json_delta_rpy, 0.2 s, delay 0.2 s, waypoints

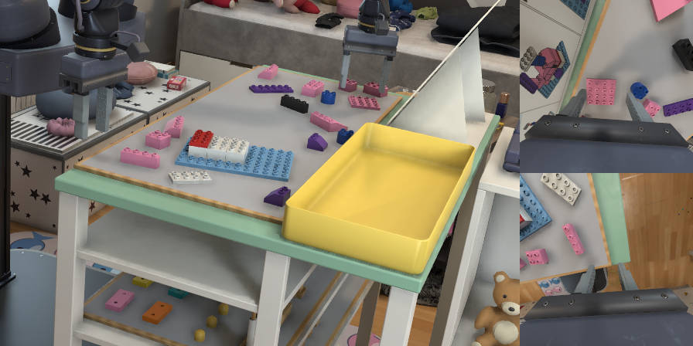R 332 -325 74, 0 0 -100, -13 -99 0, 42. L 604 337 57, 0 0 -100, -94 -35 0, 74. Base. Camera 1007 -1461 545, -30 88 -37, 92 36 12

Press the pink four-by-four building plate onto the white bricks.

{"right": {"position": {"x": -0.1, "y": -0.5, "z": 0.6}, "rotation": {"roll": -0.1, "pitch": 0.0, "yaw": 0.0}}, "left": {"position": {"x": 3.4, "y": 14.7, "z": -0.3}, "rotation": {"roll": 0.2, "pitch": 0.0, "yaw": 2.6}}, "base": {"forward": 0.5, "left": 0.8, "turn_left": 0.0}}
